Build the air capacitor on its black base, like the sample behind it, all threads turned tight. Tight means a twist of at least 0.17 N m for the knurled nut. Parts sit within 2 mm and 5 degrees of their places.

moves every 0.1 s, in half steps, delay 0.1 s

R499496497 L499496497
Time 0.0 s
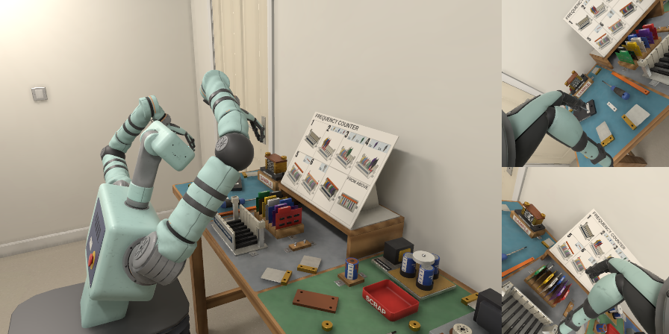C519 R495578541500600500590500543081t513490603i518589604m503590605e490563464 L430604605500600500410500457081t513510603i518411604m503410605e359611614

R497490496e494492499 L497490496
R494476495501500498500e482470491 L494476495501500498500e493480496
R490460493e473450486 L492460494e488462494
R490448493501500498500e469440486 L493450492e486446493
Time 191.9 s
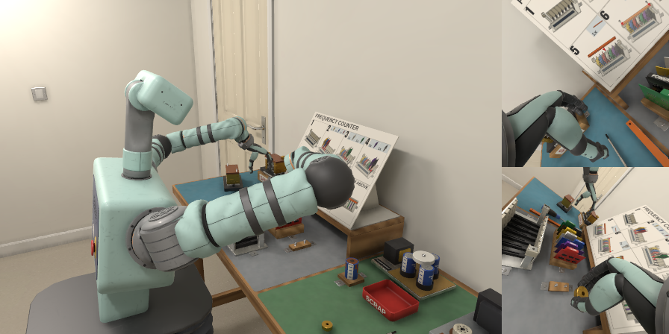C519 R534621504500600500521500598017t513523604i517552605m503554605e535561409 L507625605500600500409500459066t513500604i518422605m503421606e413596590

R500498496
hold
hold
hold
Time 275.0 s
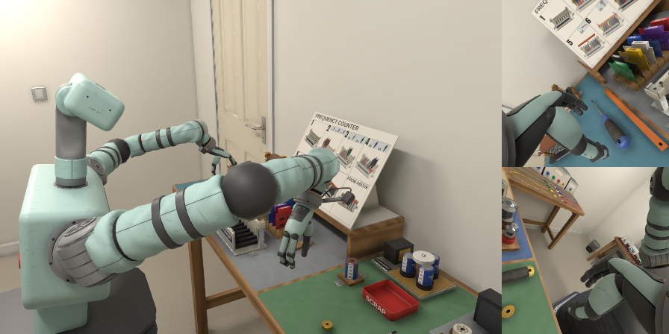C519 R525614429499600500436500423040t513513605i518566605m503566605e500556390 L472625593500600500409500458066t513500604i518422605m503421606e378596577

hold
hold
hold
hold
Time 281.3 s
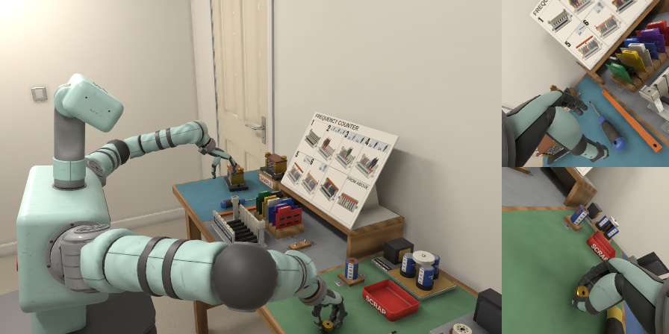C519 R543658431500600500591500542017t513524604i517553605m503554605e498576361 L472625592500600500409500457066t513500604i518422605m503421606e378596576

hold
R497494496
R498474499
R496450503
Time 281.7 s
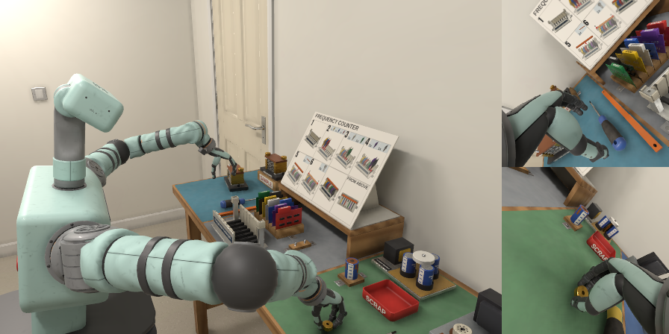C519 R542657431500600500591500542018t513523604i518553605m503554606e498574361 L472625592500600500409500457066t513500604i518422605m503421606e378596576

R490426515498492499500e490460502
R483410534498482499500e491452509
R472416560500470500500t501514497
R463430582502460501500t501515496i499491497m500493498
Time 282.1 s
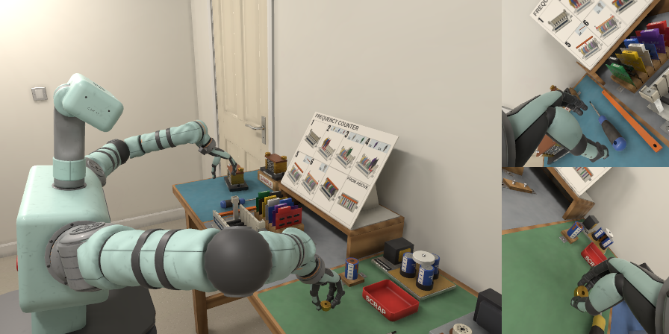C519 R540641437501600500586500550018t513523604i518553605m503554606e496565362 L472625592500600500409500457066t513500604i518422605m503421606e378595576

R458438591500454500500t501517495i499490497m500493497
R457442593500454500500
R459444589502454501500m501493497
R461448581502458501500
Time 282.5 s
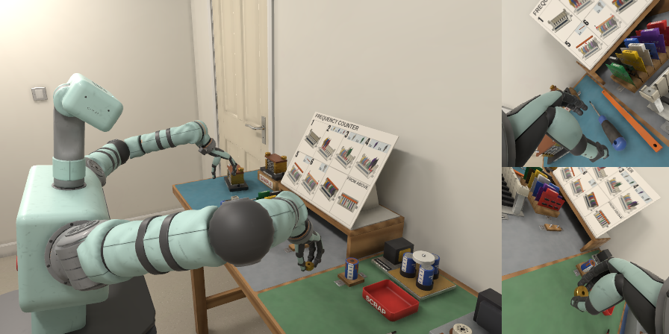C519 R531628457500600500564500577017t513523605i518552605m503554605e498560372 L472625593500600500409500457066t513500604i518422605m503421606e378596576

R468460562500468500500
R479472541500478500500
R491484518
R496494503502498501500
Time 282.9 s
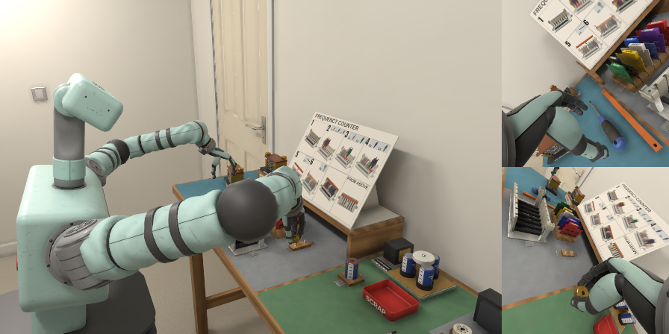C519 R526621470500600499546500589017t513523605i518552605m503554605e500559379 L472625593500600500409500457066t513500604i518422605m503421606e378596576

hold
hold
hold
B501503500
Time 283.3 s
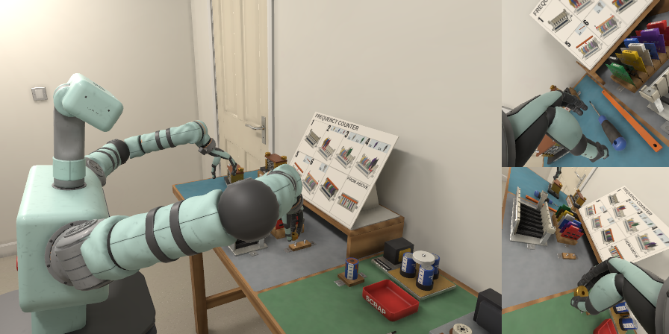C519 R526621470500600500546500589017t513523605i518552605m503554605e500559379 L472625592500600500409500457066t513500604i518422605m503421606e378596576

B501508500
B502514500
B503519500
B505525500
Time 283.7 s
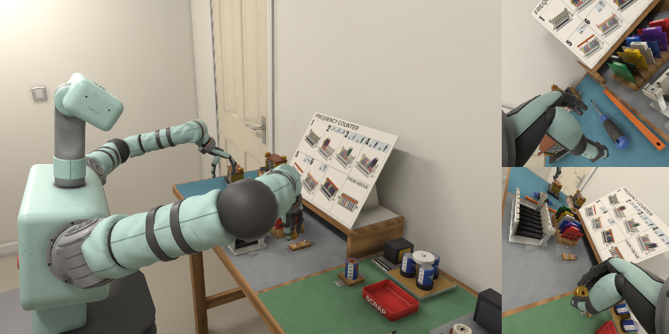C519 R525621473500600500546500589017t513523605i518552605m503554605e498559384 L471624596500600500410500457066t513500604i518422605m503421606e376596582

B506530500
B506535500
B507540500
B508545500
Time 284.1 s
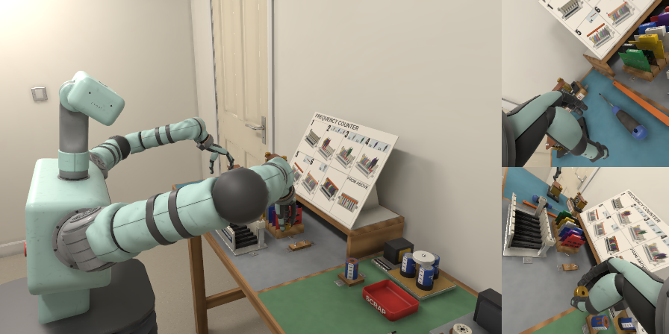C519 R521621487500600500546500589017t513523605i518552605m503554605e494559399 L467625610500600500409500457066t513500604i518422605m503421606e372596597

B508549500
B509553500
B510556500
B511560500
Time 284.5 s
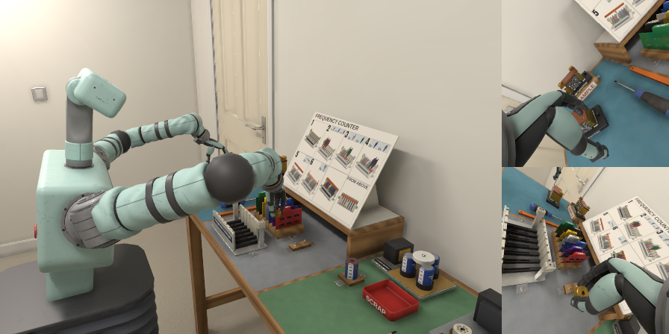C519 R515621509500600500546500589017t513523605i518552605m503554605e488559421 L461625632500600500409500457066t513500604i518422605m503421606e366596619

B511563500
B511566500
B512568500
B513569500
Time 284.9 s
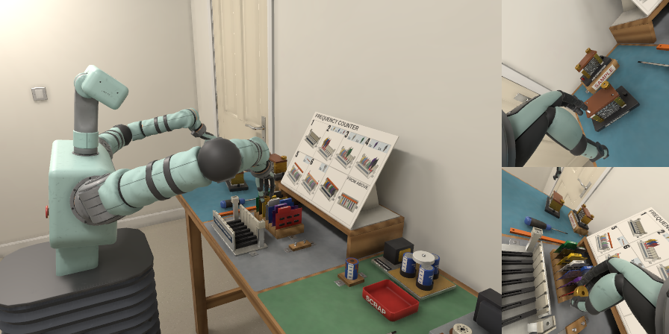C519 R507621537500600500546500589017t513523605i518552605m503554605e480559450 L454625660500600500409500457066t513500604i518422605m503421606e359596647

B513570500
B512571500
B512572500
B512572500
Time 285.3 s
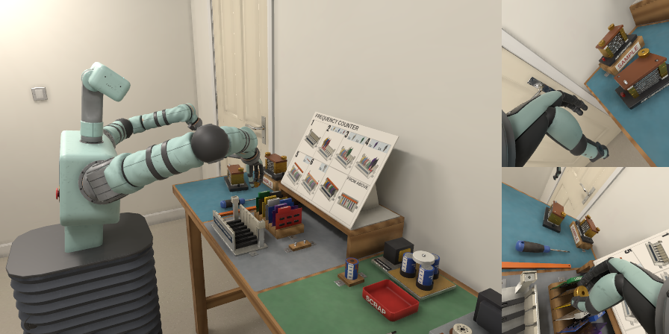C519 R499621568500600500546500589017t513523605i518552605m503554605e472559481 L446625691500600500409500458066t513500604i518422605m503421606e350596678

B513571500
B513570500
B512569500
B511567500
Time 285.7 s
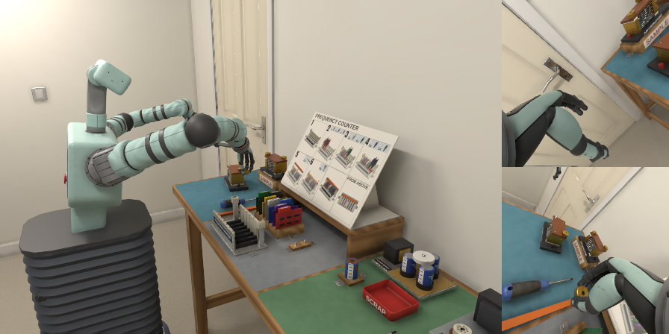C519 R491621599500600500546500589017t513523605i518552605m503554605e464559511 L437625722500600500409500458066t513500604i518422605m503421606e342596709

B511564500
B511561500
B511558500
B510555500
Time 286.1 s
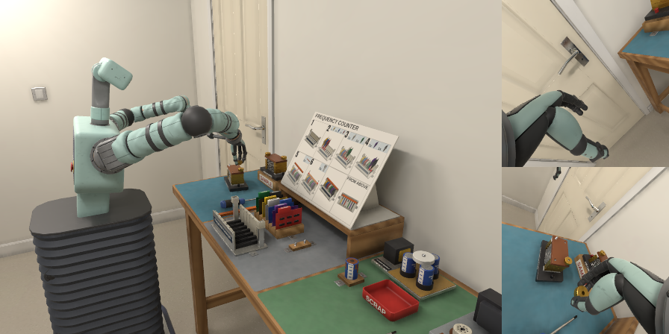C519 R483621626500600500546500589017t513523605i518552605m503554605e457559538 L429625749500600500409500458066t513500604i518422605m503421606e335595736

B509551500
B508547500
B507543500
B506538500
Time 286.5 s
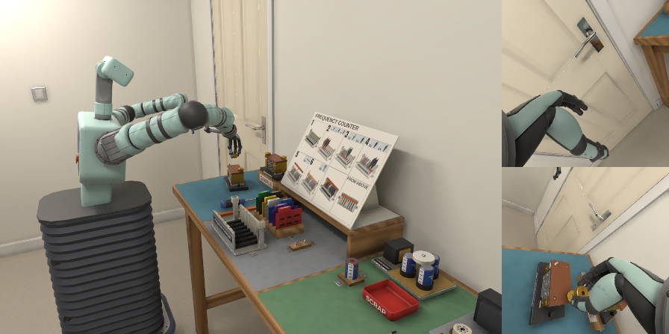C519 R478621648500600500546500589017t513523605i518552605m503554605e451559558 L424625771500600500409500458066t513500604i518422605m503421606e329595756

B506533500
B505528500
B504522500
B503517500
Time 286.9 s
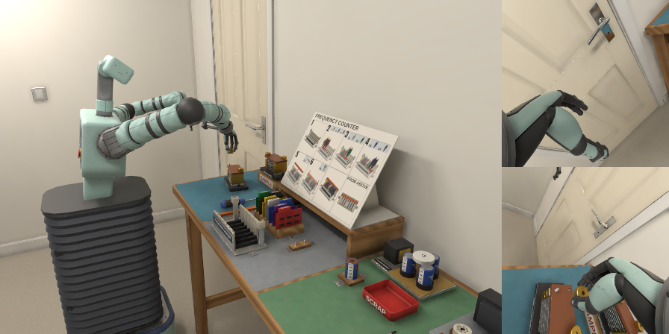C519 R474621662500600500546500589017t513523605i518552605m503554605e448559571 L420625784500600500409500458066t513500604i518422605m503421606e326595769

B502511500
B501506500
hold
hold
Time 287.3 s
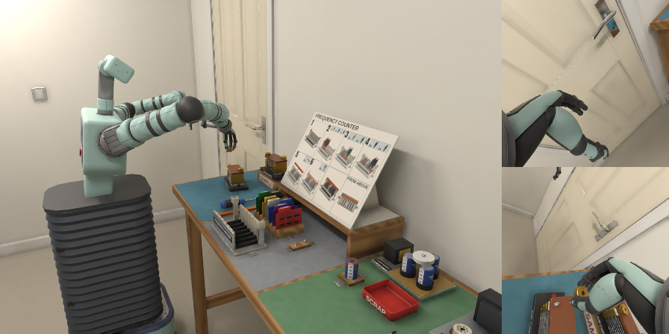C519 R473621666500600500546500589017t513523605i518552605m503554605e447559574 L419625788500600500409500458066t513500604i518422605m503421606e325595772

hold
hold
hold
R495524497
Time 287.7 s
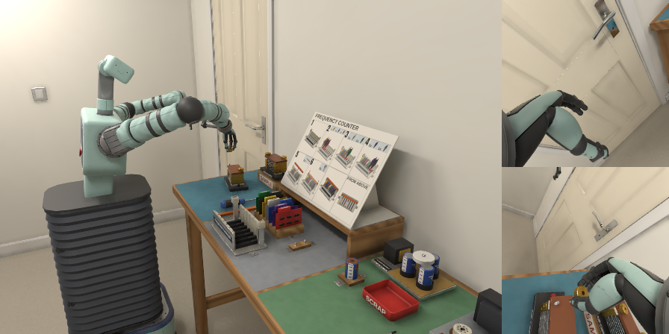C519 R473621665500600500546500589017t513523605i518552605m503554605e447559574 L419625788500600500409500458066t513500604i518422605m503421606e325596772

R491550495
R491554495
R493546496
R494528495
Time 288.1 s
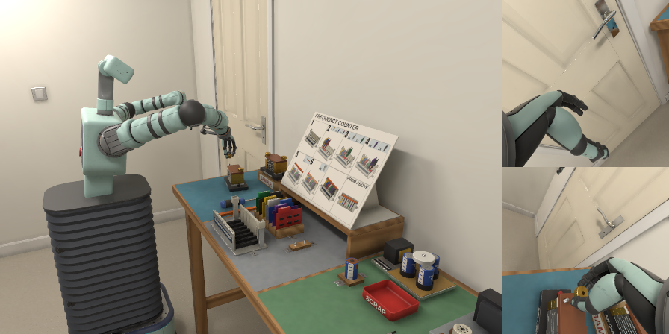C519 R472631665500600500546500589017t513523605i518552605m503554605e449564575 L419625788500600500409500458066t513500604i518422605m503421606e325596772

hold
hold
R498496499
hold
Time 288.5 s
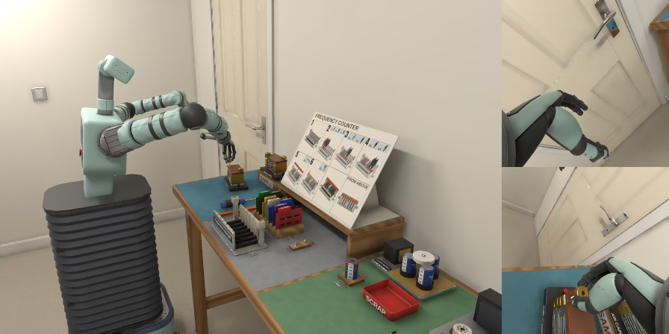C519 R471634665500600500546500589017t513523605i518552605m503554605e449564575 L419625788500600500409500458066t513500604i518422605m503421606e325595772

R501500498
R501502498
R499504497
R499506497
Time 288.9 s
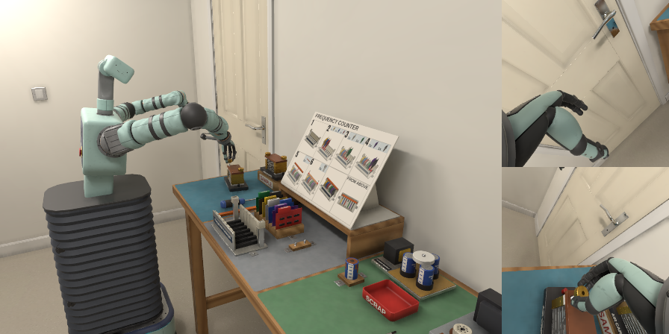C519 R471634665500600500546500589017t513523605i518552605m503554605e449565575 L419625788500600500409500458066t513500604i518422605m503421606e325596772

R499508497
R498506499
hold
R499504497
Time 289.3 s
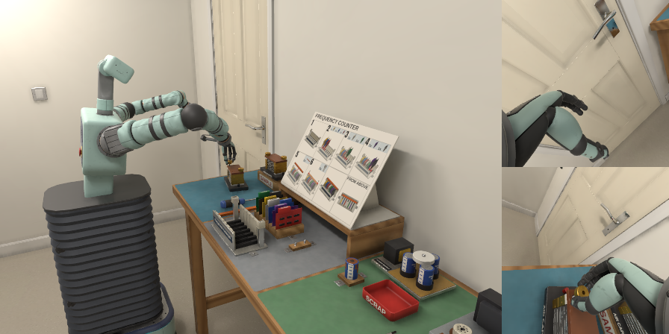C519 R471636665500600500546500589017t513523605i518552605m503554605e450565576 L419625788500600500409500458066t513500604i518422605m503421606e325596772

hold
hold
R499494497
R499486497
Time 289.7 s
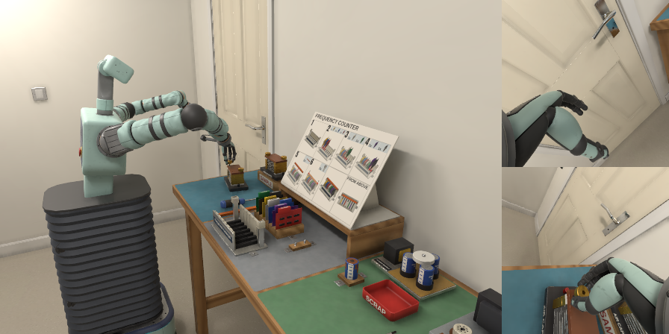C519 R471636665500600500546500589017t513523605i518552605m503554605e449565576 L419625788500600500409500458066t513500604i518422605m503421606e325596772

R499488497
hold
hold
Rt501512497i499493498m501495498
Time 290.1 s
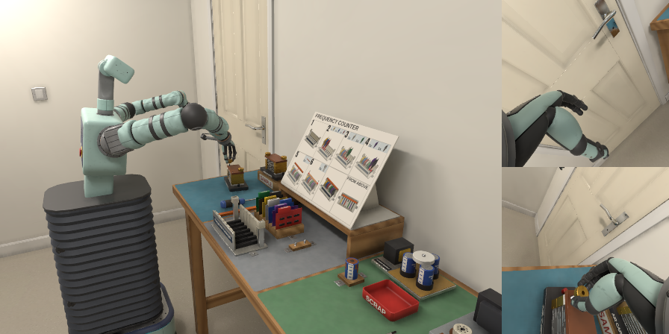C519 R471634665500600500546500589017t513523605i518552605m503554605e449565575 L419625788500600500409500458066t513500604i518422605m503421606e325595772

hold
hold
R497498496
R497500496
R497504496
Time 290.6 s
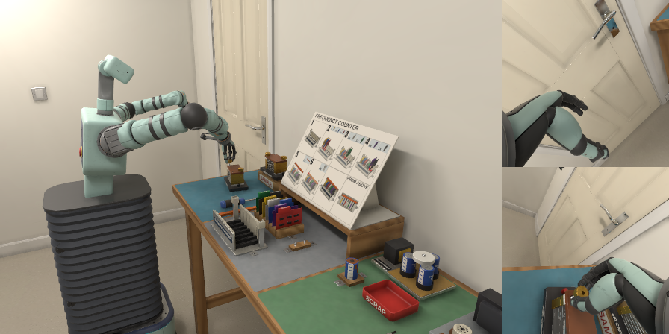C519 R471634665500600500546500589018t513523605i518553605m504554605e449565575 L419625788500600500409500458066t513500604i518422605m503421606e325596772

R499506497
R498506499
R498504499
hold
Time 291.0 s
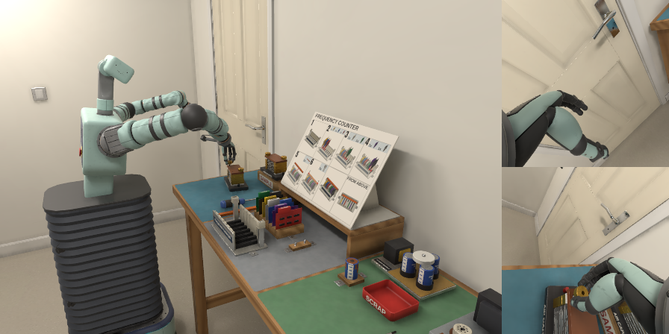C519 R471636665500600500546500589018t513523605i518553605m504554605e450566576 L419625788500600500409500458066t513500604i518422605m503421606e325596772

hold
hold
R499502497
R499506497
R499504497
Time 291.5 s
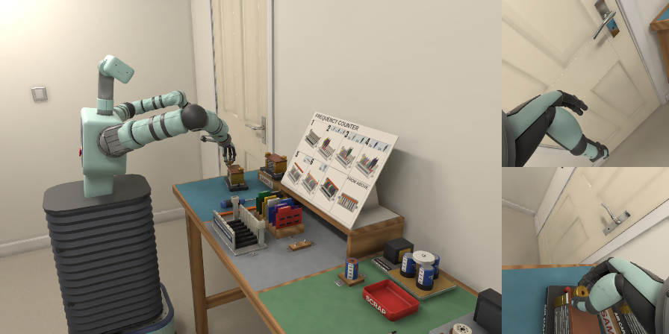C519 R471637665500600500546500589018t514523605i518553605m504554605e450566576 L419625788500600500409500458066t513500604i518422605m503421606e325596772

Rt500514496i499492497
R498500499t500515495i499491497m500494498
Rt500517495i499490497
R499500497498502499500t501518495
R499500497498516499500m500494498
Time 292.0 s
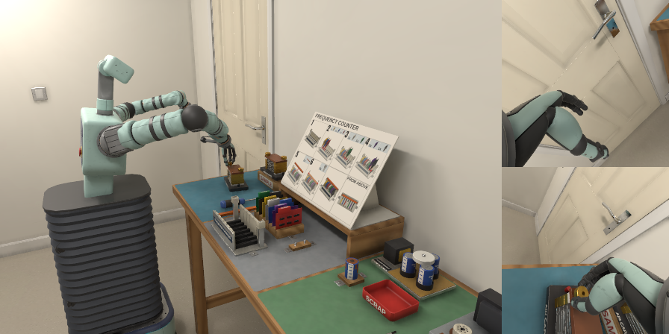C519 R471637665500600500547500588018t513523605i517552605m504554605e450566576 L419625788500600500409500458066t513500604i518422605m503421606e325596772

R500498496500534500500
R502498496500566500500
R503500495500598500500
R503498495501612498500
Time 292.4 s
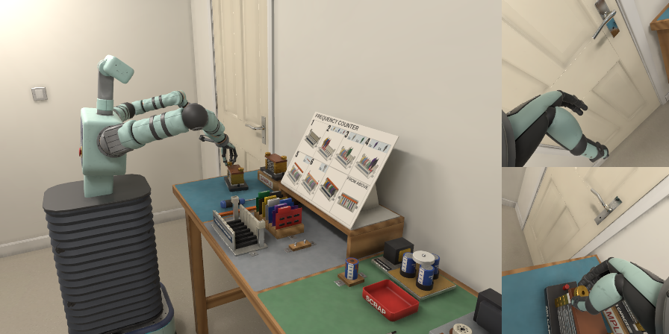C519 R471637665499600499576501566018t513523605i517553606m503554605e450565582 L419625788500600500409500457066t513500604i518422605m503421606e325596772

R501498494501614498500
R501498494501614498500
R499498493498614499500
R497498492498612499500
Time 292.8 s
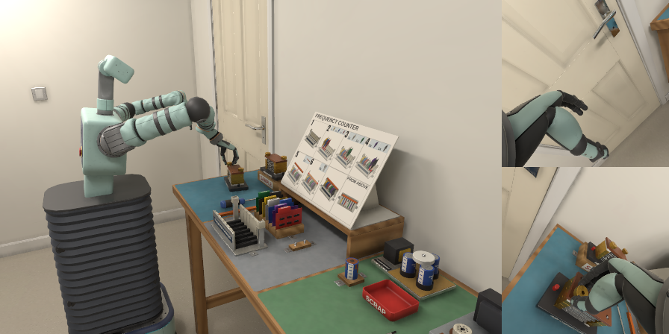C519 R472637665500600501599500485018t514523605i517553606m504554605e449562602 L419625789500600500409500457066t513500604i518422605m503421606e325595772

R496498494500612500500t499517495i500489496
R496498494500612500500
R496498495500612500500
R494498495500612500500
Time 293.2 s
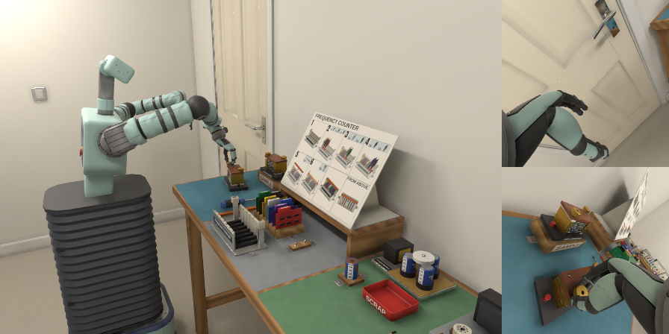C519 R472637664500600500554500416017t514523605i518553605m504554605e446566618 L419625788500600500409500458066t513500604i518422605m503421606e325595772

R494498495500610500500
R493498496500610500500
R493498496500612500500
R494498499502612501500
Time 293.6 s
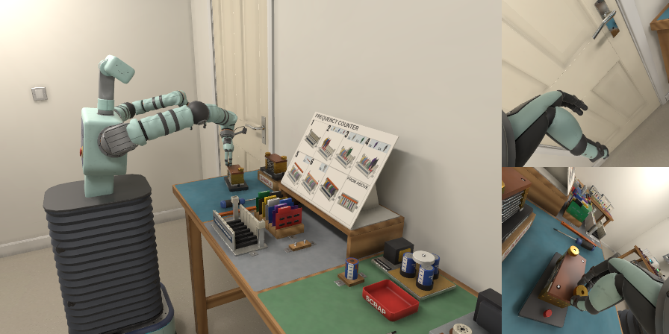C519 R472637664501600500471500404018t514523605i518553605m504554605e444574626 L419625788500600500409500458066t513500604i518422605m503421606e325595772

R494498499502610501500t498517494
R494498499502610501500
R494500499502612501500e531552439
R496500500503612499500
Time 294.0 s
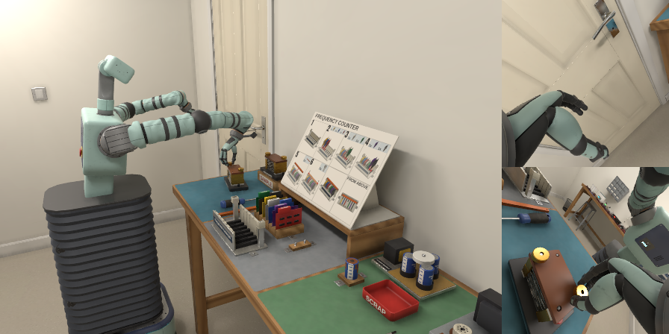C519 R472637664501600499409500458018t514523605i519553605m504553605e449584618 L419625788500600500409500458066t513500604i518422605m503421606e325595772

R496498500503612499500
R497498501503612499500
R499498502504614500500
R499498502504614500500
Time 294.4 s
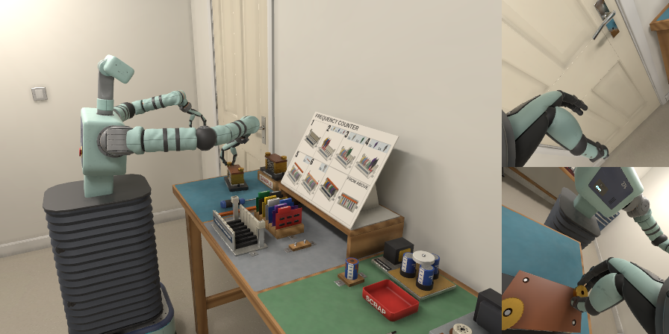C519 R471638664500600498408501540018t513522604i518552605m504553605e454597595 L419625788500600500409500458066t513500604i518422605m503421606e325595772

R502498501503614499500e489568407
R502498501504614497500
R502496501504606497500
R503496499505564498500
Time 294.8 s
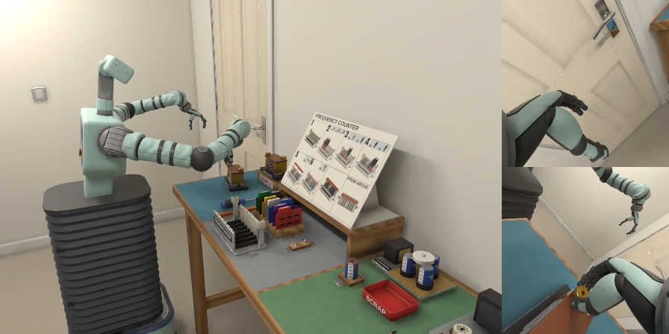C519 R471638664500600498470502595018t511522604i518552605m504553605e451608577 L419625788500600500409500458066t513500604i518422605m503421606e325596772

R503496499504522500500
hold
hold
R503496499501498498500t502513497i499493498m500496499
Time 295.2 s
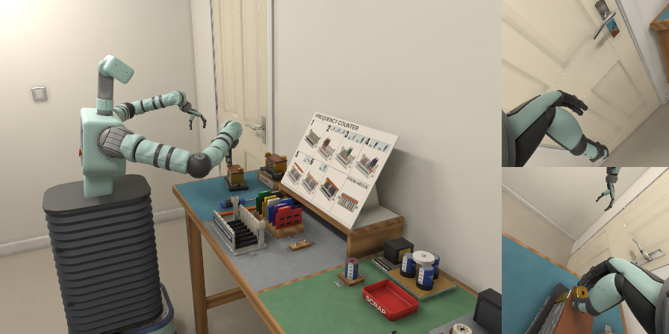C519 R471638664499600500489500599018t511522604i518552605m504553605e450609575 L419625788500600500409500458066t513500604i518422605m503421606e325596772

R502496496501494498500t501505499i500498499m500499499
R502496496501482498500t500499500i500501500m500501500
R501496498501464498500t499499500i500501500m500501500
R501496498499432497500t499498500i500501500m500502500
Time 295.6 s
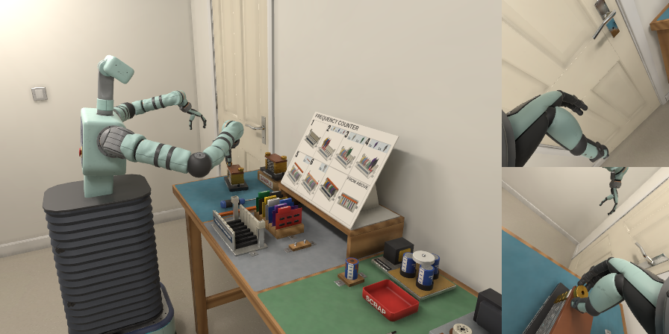C519 R471638664500600500475500597021t512521605i519554605m503555605e451608577 L419625788500600500409500457066t513500604i518422605m503421606e325596772

R500496496498402499500t499498500i500502500m500503500
R499496497500390500500t500496500i500505500m500505500
R498496499502388501500t500497500i499506500
R496496498500388500500t501499500m500503500
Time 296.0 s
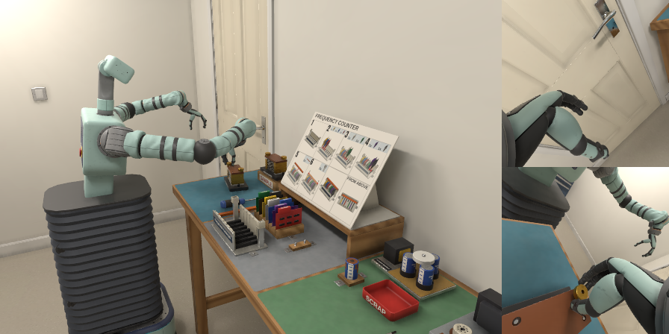C519 R472638664499600500414500550029t512518605i518559605m503559605e454597594 L419625788500600500409500457066t513500604i518422605m503421606e325596772

R497496496501388498500i499502500
R497494496501388498500
R497494496499388497500
R497496496499388497500
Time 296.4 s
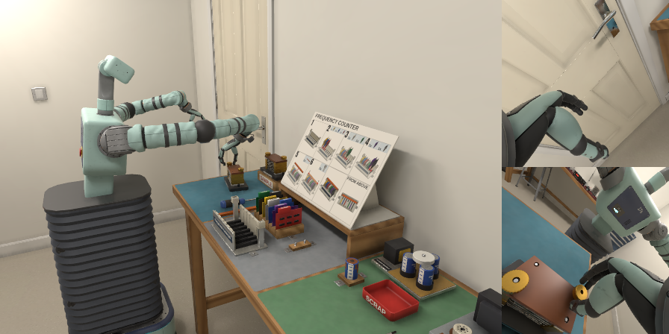C519 R471637664499600501405500469030t512518605i518561605m503560605e449584617 L419625788500600500409500457066t513500604i518422605m503421606e325595772

R498496495499386497500
R498498495499386497500
R499498493498386499500
R499498493498388499500
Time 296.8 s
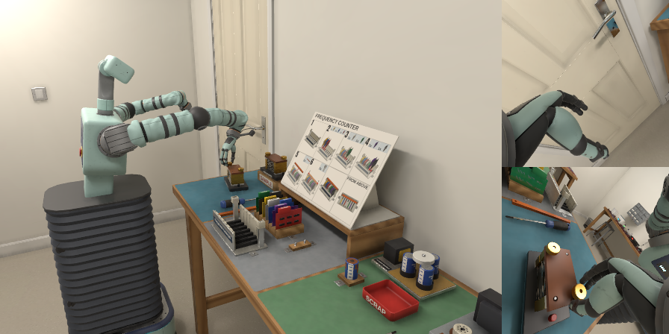C519 R472637664500600500461500408030t512518605i518561605m503560605e445574625 L419625788500600500409500458066t513500604i518422605m503421606e325595772

R498498495498388499500e502466479
R499498497500388500500
R501498498500388500500
R499498497500390500500
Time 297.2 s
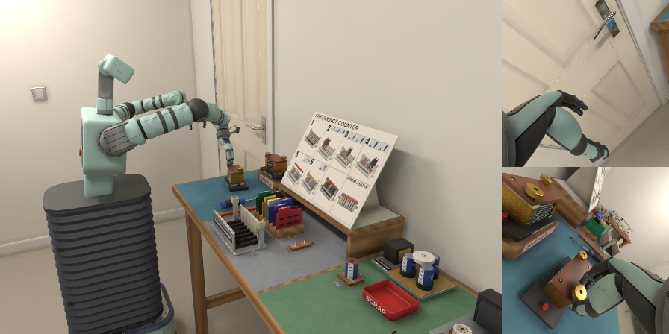C519 R472637664500600500545500411030t512518605i518561605m503560605e446566618 L419625788500600500409500458066t513500604i518422605m503421606e325595772

R499496497500390500500
R498498499502390501500
R498498499502390501500e517496419
R497498496502390501500
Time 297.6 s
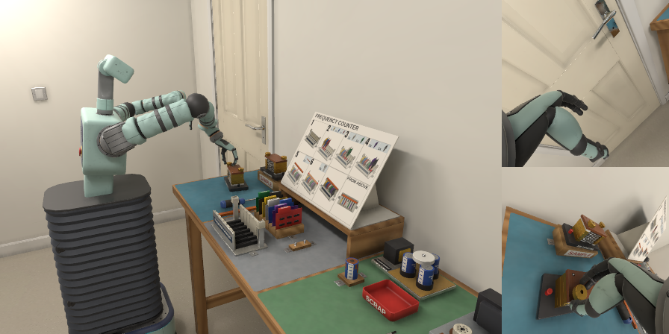C519 R472637664500600500597500475030t512518605i518561605m503560605e449561602 L419625788500600500409500458066t513500604i518422605m503421606e325595772

R499496497502390501500
R499496497500390500500
R499498497500390500500
R499500497501390503500
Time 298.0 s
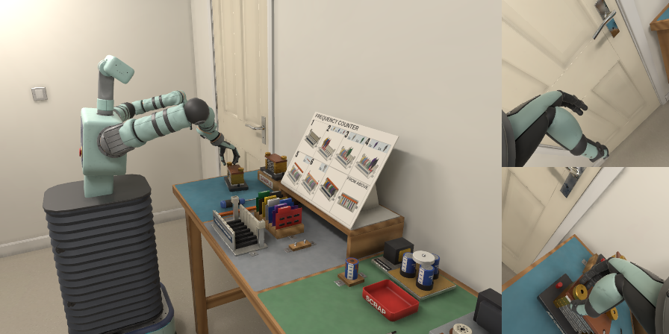C519 R471637664501600499583500556030t512518605i518561605m503560605e450563582 L419625788500600500409500458066t513500604i518422605m503421606e325596772

R500498496501398503500
R504496497504438502500
R504496497504480502500
R501498498
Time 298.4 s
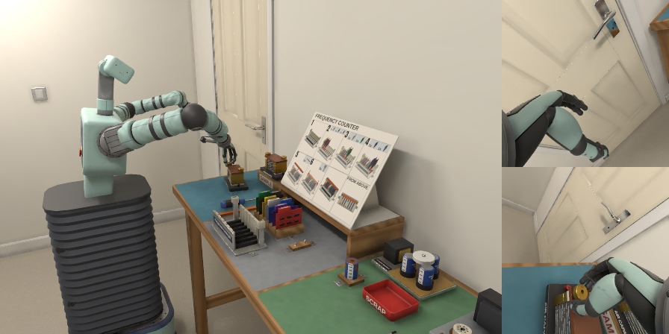C519 R472637664500600500546500589030t512518605i518561605m503560605e449565575 L419625788500600500409500458066t513500604i518422605m503421606e325596772

hold
Rt500504500i500497500m500497500
Rt500506500i500495500m500495500
Ri500495500m500495500
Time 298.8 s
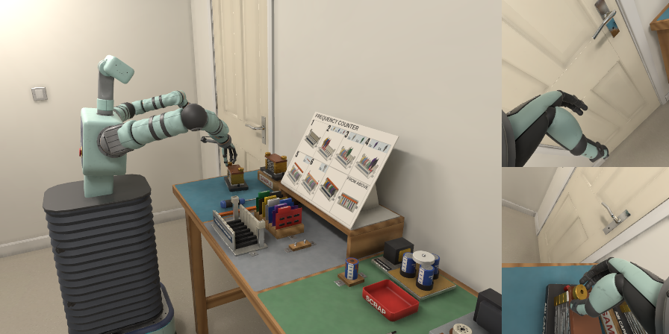C519 R472637664500600500546500589025t512521605i517558605m503558605e449565575 L419625788500600500409500458066t513500604i518422605m503421606e325596772

R499498497500502500500t500505500i500494500m500495500
Rt500499500i500494500m500495500
Ri500499500m500495500
R499498497500504500500t500505499i500496499m500499499
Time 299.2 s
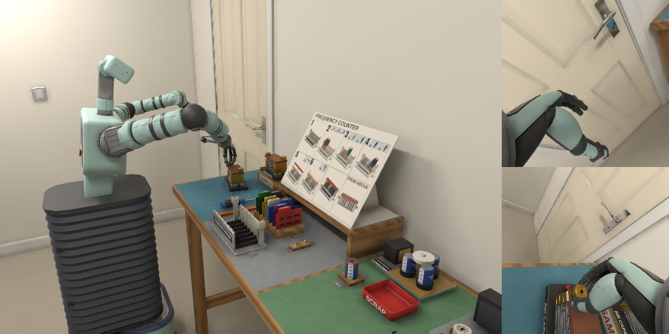C519 R472637664500600500547500588021t512521605i518555606m503553606e449565576 L419625788500600500409500458066t513500604i518422605m503421606e325596772

R497500496500516500500t501513497i500493498m500498499
R497498496500532500500t502518495i500490497m500497498
R497498496500564500500m500496498
R499498497500596500500i499489496m500495497
